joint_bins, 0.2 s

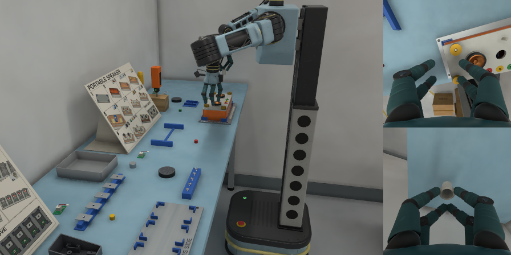R joints 30 104 -54 127 78 -66 13, 326 -432 141, 4 -13 -99, 95 32 -1, 22, tips 19 -19 131, 19 19 131, -19 6 130, -19 -6 130. L joints 76 44 -101 132 -112 81 -15, 305 104 111, 0 -1 -100, -26 -96 1, 42, tips 19 29 131, 19 -29 131, -19 -29 131, -19 29 131. Torso joints 756. Base. Camera 64 1582 597, 21 -90 -39, -98 -22 -1

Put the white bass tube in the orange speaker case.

126 105 137 145 112 107 139 17 128 128 128 128 128 128 128 128 128 128 128 128 129 166 127 134 129 120 104 96 128 128 128 128 128 128 128 128 128 128 128 128 128 128 128 128
